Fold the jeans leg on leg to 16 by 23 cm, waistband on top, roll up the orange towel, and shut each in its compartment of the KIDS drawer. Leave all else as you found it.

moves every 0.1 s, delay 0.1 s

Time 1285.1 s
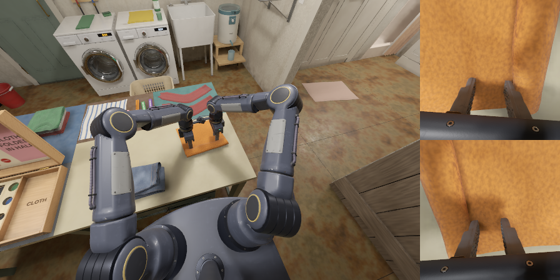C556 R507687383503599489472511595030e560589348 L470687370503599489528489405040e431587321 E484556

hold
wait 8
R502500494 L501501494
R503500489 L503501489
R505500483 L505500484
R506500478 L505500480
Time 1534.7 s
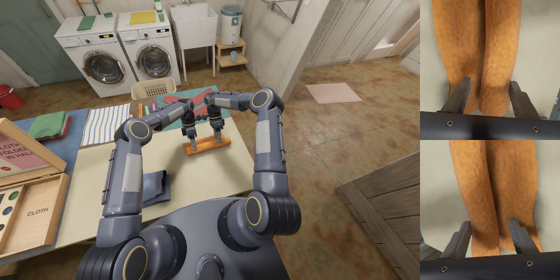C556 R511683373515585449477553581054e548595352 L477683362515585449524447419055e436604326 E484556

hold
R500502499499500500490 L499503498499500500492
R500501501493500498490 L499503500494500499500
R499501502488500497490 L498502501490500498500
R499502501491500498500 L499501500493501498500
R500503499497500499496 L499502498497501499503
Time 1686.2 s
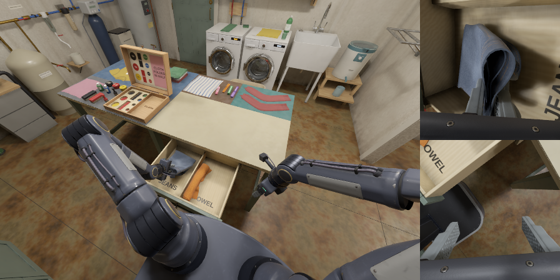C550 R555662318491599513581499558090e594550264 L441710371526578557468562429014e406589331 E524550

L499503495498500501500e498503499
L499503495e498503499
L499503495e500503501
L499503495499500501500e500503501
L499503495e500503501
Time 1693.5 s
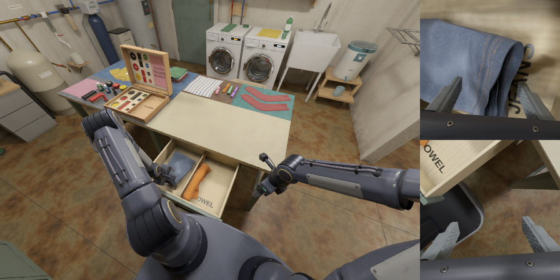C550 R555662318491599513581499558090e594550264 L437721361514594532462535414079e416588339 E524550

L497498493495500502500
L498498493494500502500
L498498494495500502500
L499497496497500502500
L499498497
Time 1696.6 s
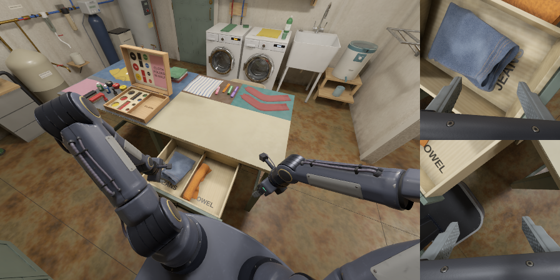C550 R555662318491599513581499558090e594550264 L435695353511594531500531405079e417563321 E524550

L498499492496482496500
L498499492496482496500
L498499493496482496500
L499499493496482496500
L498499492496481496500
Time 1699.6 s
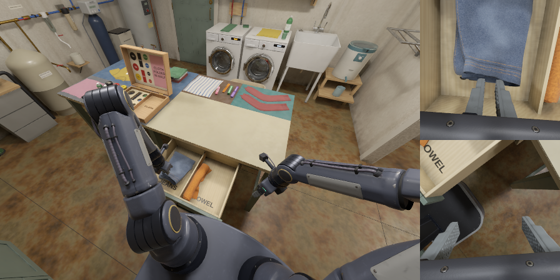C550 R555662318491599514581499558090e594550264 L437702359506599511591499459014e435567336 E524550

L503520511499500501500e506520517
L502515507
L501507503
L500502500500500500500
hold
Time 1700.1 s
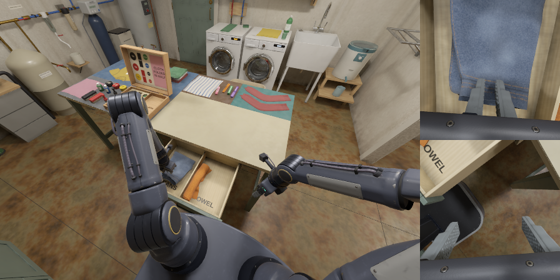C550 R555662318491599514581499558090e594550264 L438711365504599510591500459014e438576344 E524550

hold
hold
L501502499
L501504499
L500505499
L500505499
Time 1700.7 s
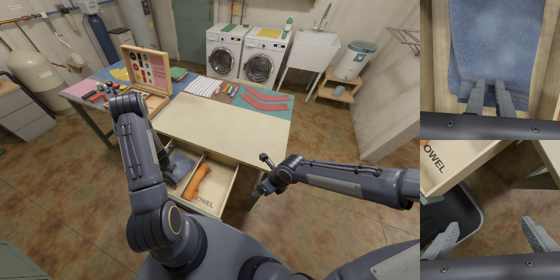C550 R555662318491599513581499558090e594550264 L438713365504599510591500459014e438577345 E524550

L500505499
L500505499
L500505499
L500505499
L500505499
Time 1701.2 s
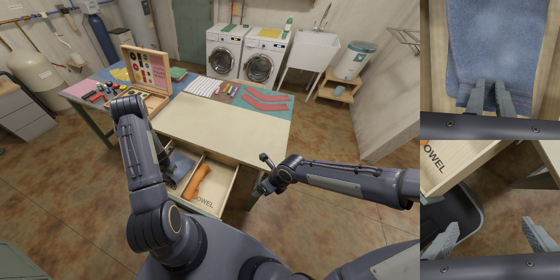C550 R555662318491599513581499558090e594550264 L438716365504599510591500459014e437580346 E524550

L500504499
L500504499
L500505500
L501505500
L501505499
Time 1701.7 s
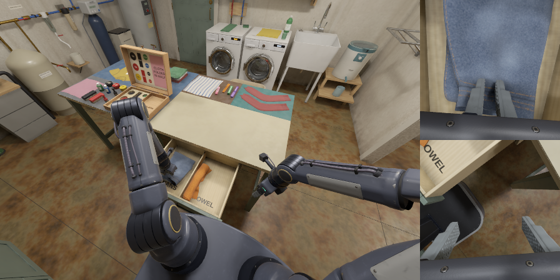C550 R555662318491599514581499558090e594550264 L438719365504599510591500459014e436583347 E524550

L500505499
L500505499
L500505499
L500505499
L500505499
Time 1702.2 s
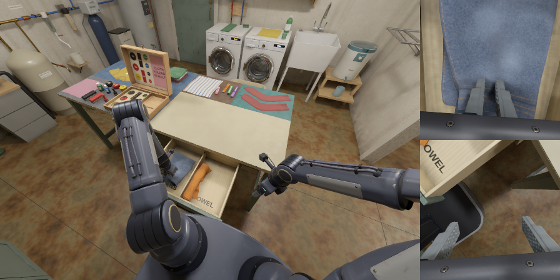C550 R555662318491599514581499558090e594550264 L438722365504599509591500459014e435586348 E524550

L500505499
L501505499
L501505499
L501505500
L500506500
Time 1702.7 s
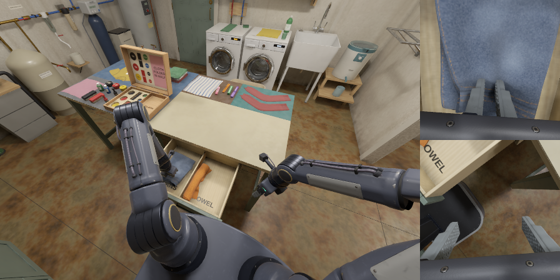C550 R555662318491599514581499558090e594550264 L438725365504599510591500459014e434588349 E524550

L500505499
hold
L500499499
hold
hold
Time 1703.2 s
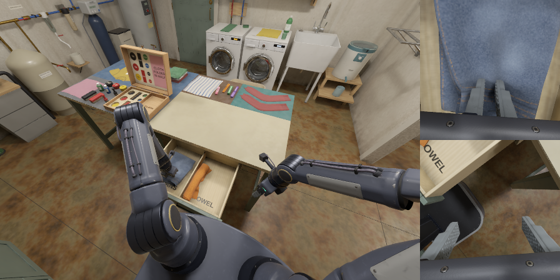C550 R555662318491599514581499558090e594551264 L438725365504599510591500459014e434589350 E524550

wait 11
L500496499
L500490499
L499483498
L499479498
L499478498500501501500
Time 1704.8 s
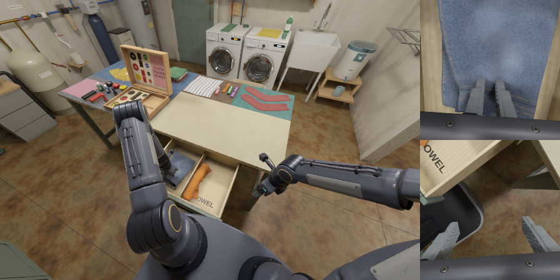C550 R555662318491599513581500558090e594550264 L438722365504599510591500459014e435586348 E524550

L500479497
L500480496501500500500
L498481493
L497482490502500499500
L497483488502500499500
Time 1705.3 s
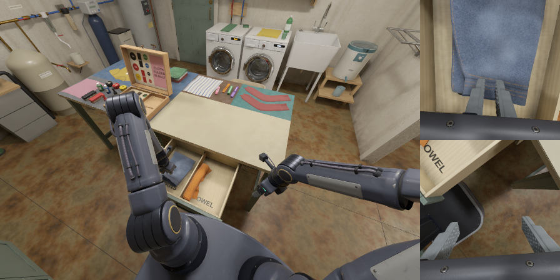C550 R555662318491599513581499558090e594550264 L437711363504599510591501459014e436575343 E524550

L496483486502500499500
L496484484502500499500
L494485480502500499500
L494486480502500499500
L495489482
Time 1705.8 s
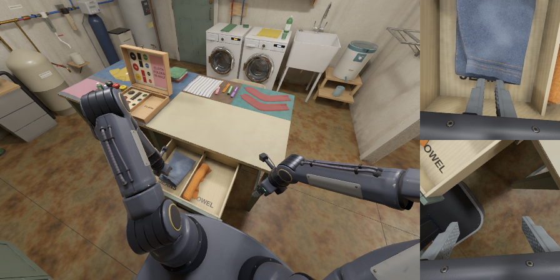C550 R555662318491599513581500558090e594550264 L435702356506599514591501459014e429567334 E524550

L497492487
L499496492
hold
hold
hold
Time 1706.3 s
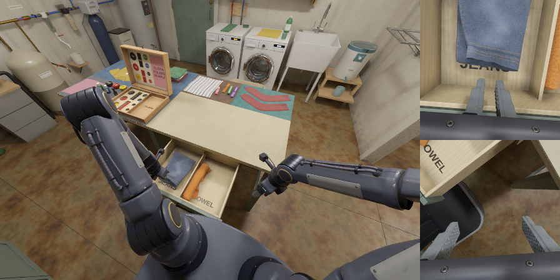C550 R555662318491599513581500558090e594551264 L434699350506599515591500459014e425564328 E524550

hold
L500499499501500500500
hold
L500500498
L500500499
hold
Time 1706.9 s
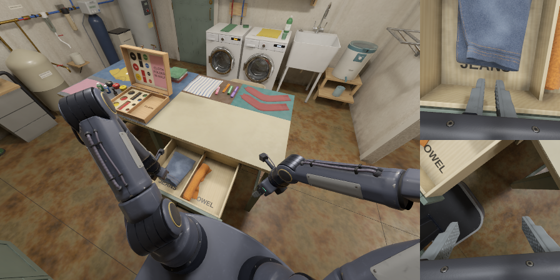C550 R555662318491599513581499558090e594551264 L433699350506599516591501459014e424564328 E524550

L500499499
L501499497500500499540
L502498491502500498540
L503497483505500498540
L504497475508500497540
L506496471509500496539
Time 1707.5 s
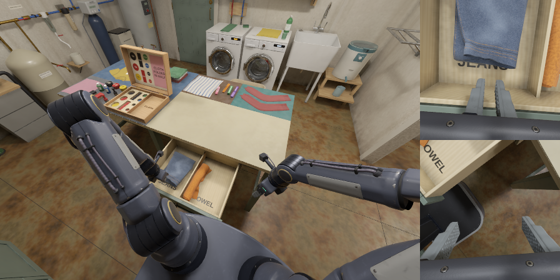C550 R555662318491599513581500558090e594551264 L434699346508598519591500459017e418565324 E524550

L507496468511500495500e456514459
L509497468512500494500e458519457
L511498467512499493500
L510499467512499494500
L511504466513500494500
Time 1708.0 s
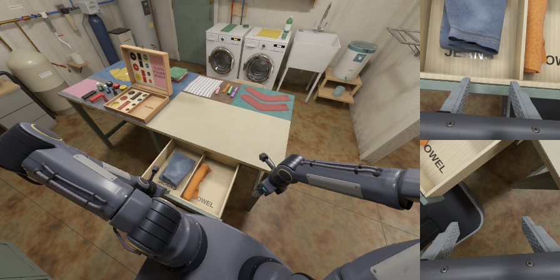C550 R555662318491599513581500558090e594551264 L438697330517591537591499459056e396573302 E524550

L511511466513500495500
L511518469512500495500e473554444
L512523474512500495500e482556456
L512527482511500495500e488555476
L511530490508500496500e492552497
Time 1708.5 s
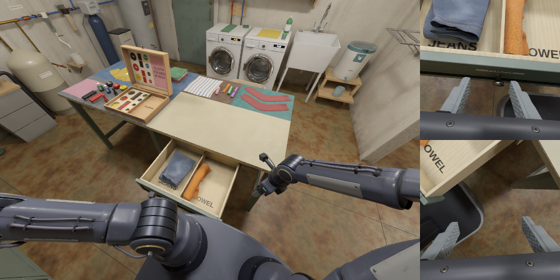C550 R555662318491599514581500558090e594551265 L444704315525578557591500460056e380599273 E524550

L509529496505501497500e495543512
L505525498503501499500e498534517
L502516499502500500500e498519514
hold
L500501499500500500500
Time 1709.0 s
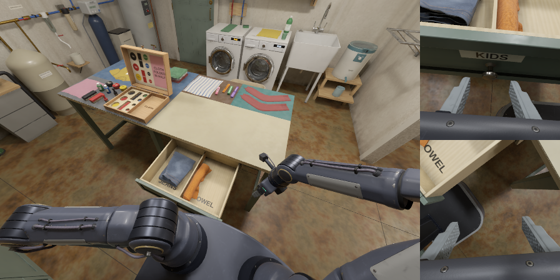C550 R555662318491599514581499558090e594551264 L448718312529571565591500459056e378620276 E524550

L500499499
hold
L501500501
L501502502e500503508
L501503503e501505513
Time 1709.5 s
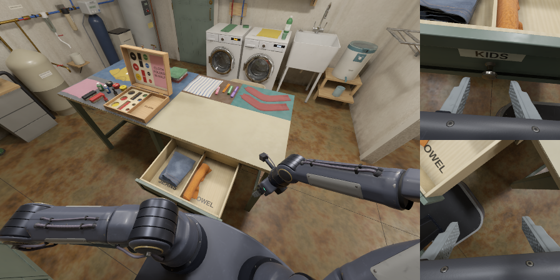C550 R555662318491599514581499558090e594551264 L448718312529571565591500459056e378620277 E524550

L502504503e500505512
L502504503e501506512
L502504503e501506511
L502503503
L502504503
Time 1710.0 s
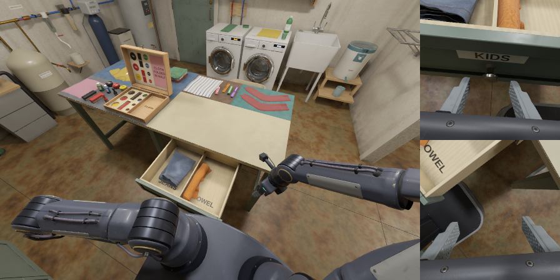C550 R555662318491599514581499558090e594551264 L449721314529571564591500459056e378623283 E524550

L502504503
L502503503
L502503503
L501504503
L501504503
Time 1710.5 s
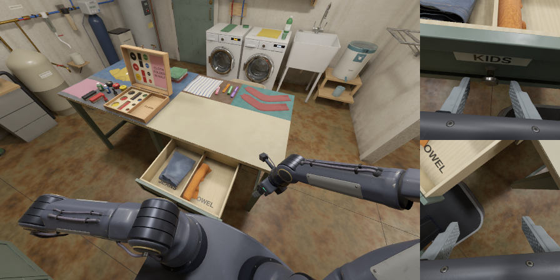C550 R555662318491599514581499558090e594551264 L450723316529571564591500459056e378625285 E524550

L502503503
L502503503
L502504503
L502504503
hold
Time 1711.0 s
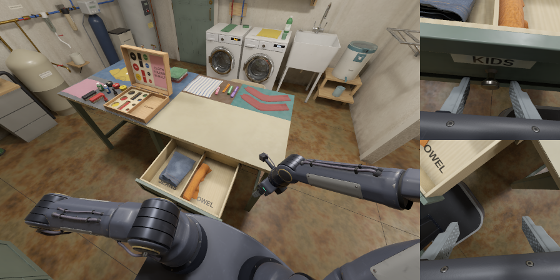C550 R555662318491599514581499558090e594551264 L451725318529571564591500459056e379628286 E524550

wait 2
L500499499500500500460
L500499499500500500460
L500499499500500500460
hold
L501500500500500500460
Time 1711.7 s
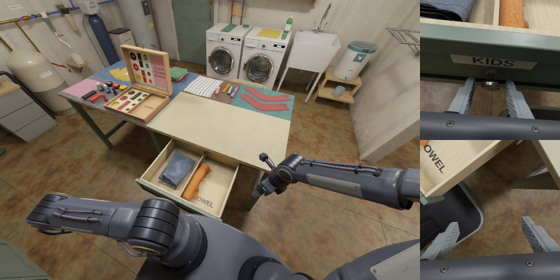C550 R555662318491599514581499558090e594551264 L451725318529571564591500459036e379629287 E524550

L501500500500500500471
L500500500
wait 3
L501500501
L502500503
L503500507
L505500512
L507500516
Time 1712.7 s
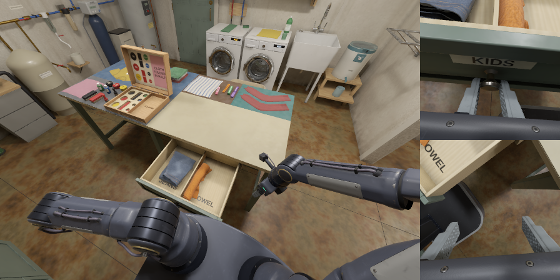C550 R555662319491599514581499558090e594551265 L451725320529571564591499459027e379629288 E524550

L509500519
L510500522
L512500525
L513500527
L514500530
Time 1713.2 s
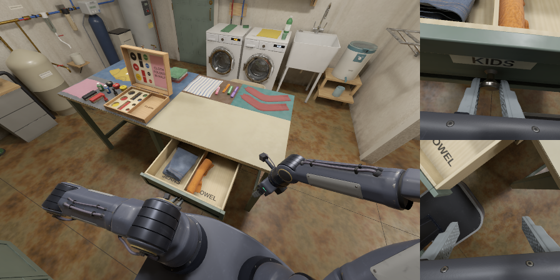C550 R555662319491599514581499558090e594551265 L456725329529572564591500459027e381631297 E524550

L514500530
L514500530
L514500531
L514500530
L514500531
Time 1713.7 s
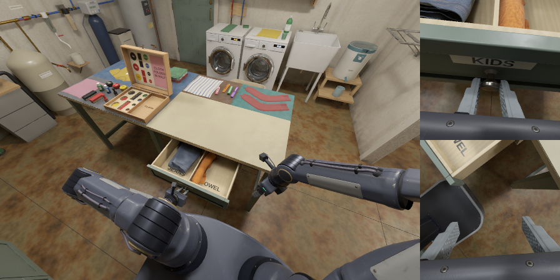C550 R555662319491599514581499558090e594551265 L462725343528572564591500460027e387632311 E524550

L514500530
L514500531
L514500530
L515500531
L514500530
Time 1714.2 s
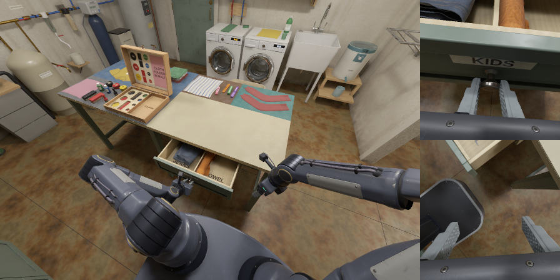C550 R555662318491599514581499558090e594551265 L468725357528572564591500460027e394630324 E524550

L514500530
L514500530
L515500531
L515500530
L514500530
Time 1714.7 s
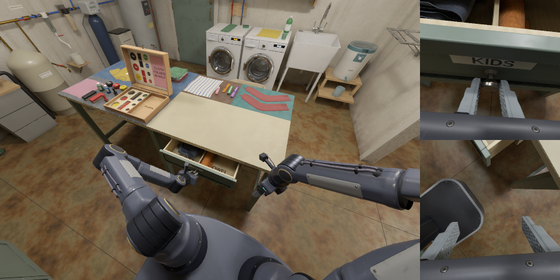C550 R555662318491599514581499558090e594551265 L475725372528572564591500460027e402628335 E524550

L514500529
L514500528
L513500527
L512500523
L510500520
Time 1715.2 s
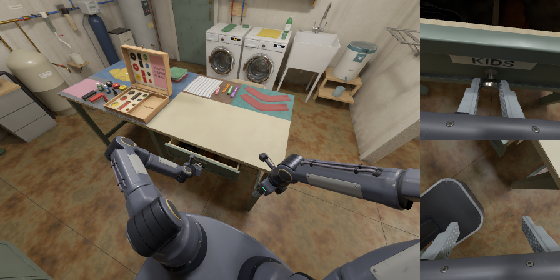C550 R555662318491599514581499558090e594551264 L481725385529572564591500460027e411626343 E524550

L509500517
L507500514
L506500510
hold
hold
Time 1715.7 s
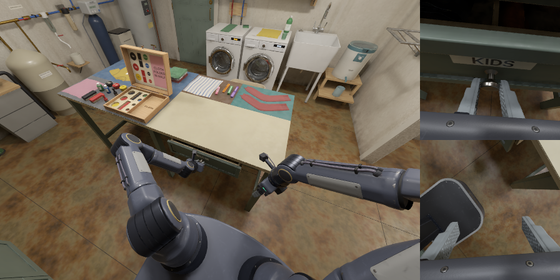C550 R555662318491599514581499558090e594551264 L483725391529572564591500459027e415625346 E524550

hold
L503500503
L504500506
L505500508
L505500508
L504500507
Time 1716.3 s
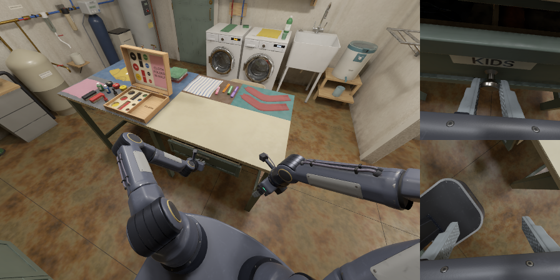C550 R555662318491599514581499558090e594551264 L484725393529572564591500459027e417625347 E524550

L504500507
L504500507
L504499507
L504499506
L504499506
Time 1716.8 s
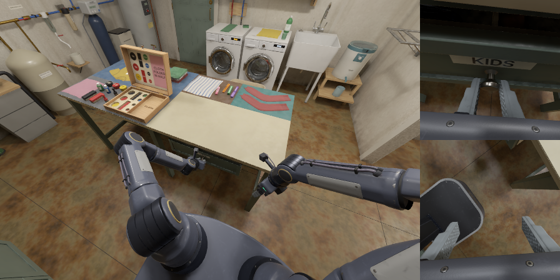C550 R555662318491599514581499558090e594551264 L485725395529571564591500459027e418624348 E524550

L504499506
L504499506
L504499505
L504499506
hold
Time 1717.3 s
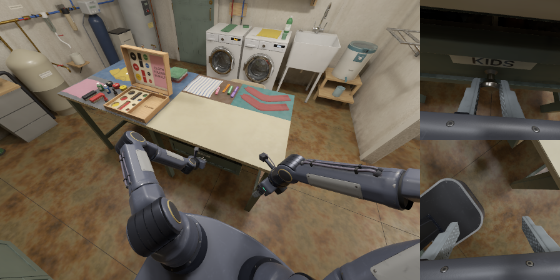C550 R555662318491599514581499558090e594551264 L486725396529572564591499459027e419624348 E524550

hold
L500499499500500500500
hold
hold
L501499500
L500499499
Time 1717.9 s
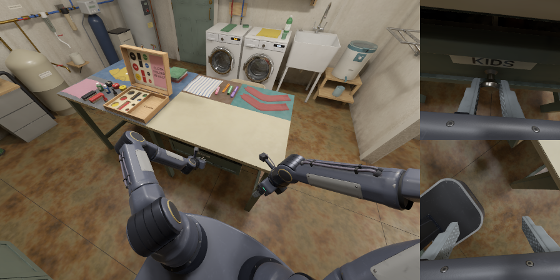C550 R555662318491599513581500558090e594550264 L485725395529572564591499459027e419624348 E524550

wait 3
L500499499500500500540
L500499499500500500540
L500499499500500500540
L500499499500500500540
L500499499500500500540
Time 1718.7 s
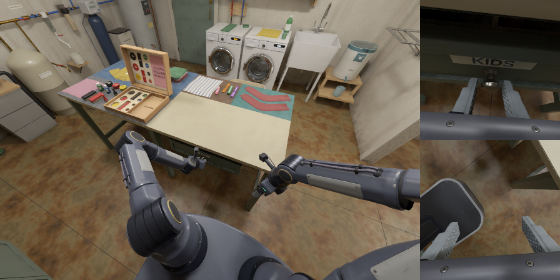C550 R555662318491599514581499558090e594550264 L485725396529572564591499459043e419624348 E524550

L500499498500500500540
hold
L500499499
hold
hold
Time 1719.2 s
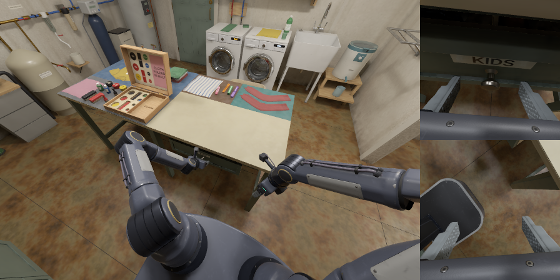C550 R555662318491599514581499558090e594550264 L485725395529572564591499459090e419624348 E524550

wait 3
L499497497502500500500
L497493493
L493489484
L490486476
L487485473
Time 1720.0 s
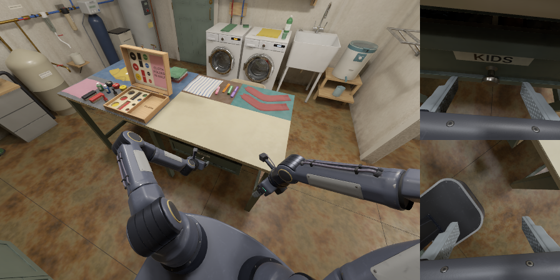C550 R555662318491599513581500558090e594550264 L484723392529571565591500459090e416622346 E524550

L487484473500501501500e484486488
L487483474499501501500e484486487
L487482473e484483487
L487482474499500500500e488482488
L487481475498500501500e488480487
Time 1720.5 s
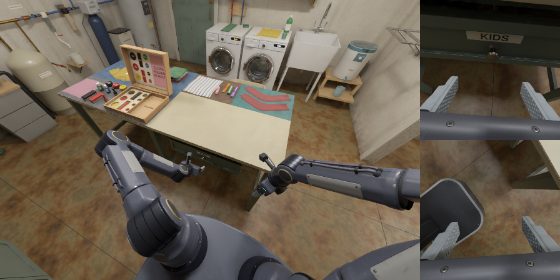C550 R555662318491599513581500558090e594550264 L477714378529572564591500459090e407615340 E524550

L486481476e488478486
L486480477e489479485
L490484482499500500500e492484487
L493488488
L496494494
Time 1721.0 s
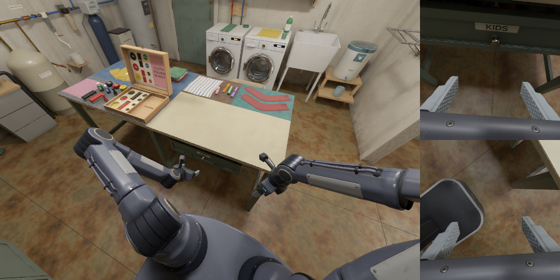C550 R555662318491599513581499558090e594551264 L470705366528573562591500459090e401604333 E524550

hold
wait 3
L501499499
L501499500
hold
hold
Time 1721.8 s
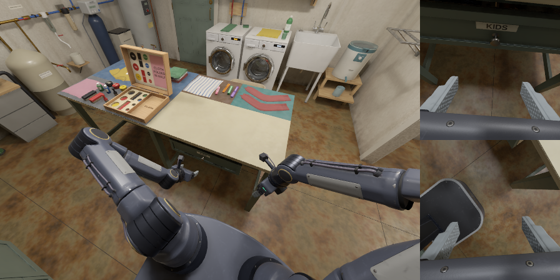C550 R555662318491599513581499558090e594550264 L469703365528574562591500459090e401602331 E524550

hold
hold
hold
hold
hold
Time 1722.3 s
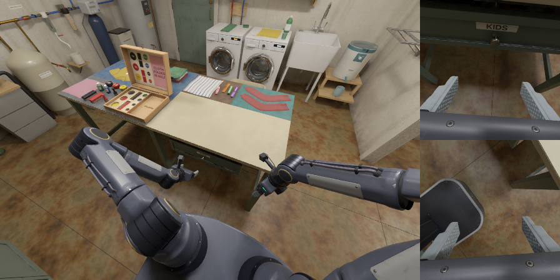C550 R555662318491599513581499558090e594550264 L469703365528574562591500459090e401602331 E524550

hold
hold
hold
hold
hold
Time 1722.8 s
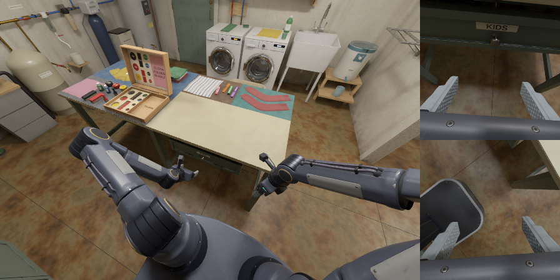C550 R555662318491599513581499558090e594550264 L469703365528574562591500459090e401602331 E524550

done
